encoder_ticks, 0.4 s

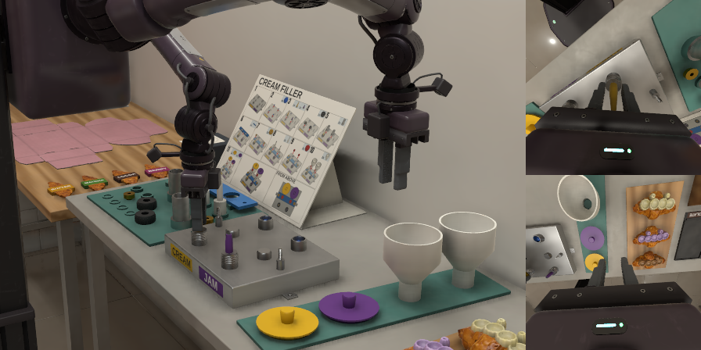R joints 121 60 -133 100 -72 12 126, 475 -361 1145, 0 0 -100, 1 -100 0, 28. L joints 73 27 -113 106 -64 -24 130, 332 78 943, 0 0 -100, 61 79 0, 30. Torso joints 935. Base. Camera -366 -1400 1613, 47 82 -33, 87 -50 -1
3429,2727,533,3184,1229,2187,3478,28,2875,2350,760,3258,1321,1779,3529,30,935,0,0,2048

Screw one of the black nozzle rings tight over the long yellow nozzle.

3430,2728,533,3184,1229,2187,3478,28,2894,2360,777,3289,1291,1790,3553,30,935,0,0,2048
